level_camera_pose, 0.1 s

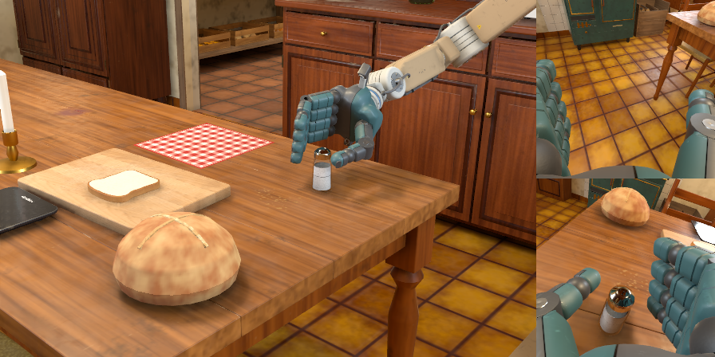R 100 428 1230, -57 27 -78, -82 -25 52, 64, tips 0 -46 180, 43 43 184, 14 43 184, -14 43 184, -43 43 184. L 639 429 704, -88 29 -37, -40 -7 91, 156, tips 0 97 180, 43 -93 183, 14 -93 183, -14 -93 183, -43 -93 183. Camera 1280, 0 37 93, 100 0 0
R525607557443527422418475552064t500500500i500500500m500500500r500500500l500500500 L660607426412529463460493591156t500500500i500500500m500500500r500500500l500500500

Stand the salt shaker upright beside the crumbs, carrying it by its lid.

R525602558444534424417476550086t500489500i500511499m500511499r500511499l500511499
